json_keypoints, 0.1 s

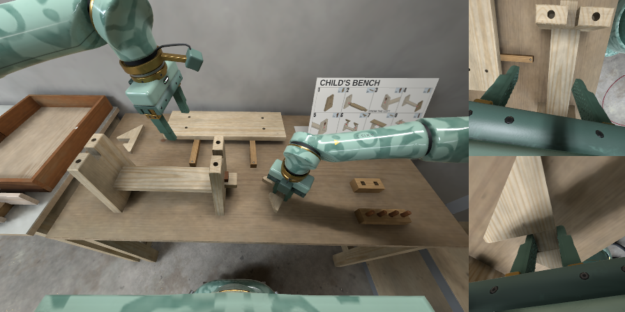R 399 -148 819, -4 5 -100, -55 -83 -2, 28. L 469 134 1060, 8 -12 -99, -98 19 -11, 77. Base. Head 0 52. Camera 156 0 1328, 61 0 -79, 0 -100 0
{"right": {"points": [403.2, -154.0, 939.1, 412.4, -128.0, 819.9, 385.6, -168.3, 818.9]}, "left": {"points": [458.8, 149.0, 1178.7, 421.6, 143.5, 1054.9, 516.0, 124.7, 1065.2]}, "base": [0.0, 0.0, 0.000], "head": [0.002, 0.908]}

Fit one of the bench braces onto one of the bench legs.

{"right": {"points": [411.2, -148.1, 961.5, 410.3, -128.7, 842.7, 396.6, -143.6, 842.1]}, "left": {"points": [449.7, 151.9, 1191.5, 421.9, 141.2, 1066.3, 509.1, 113.0, 1084.1]}}
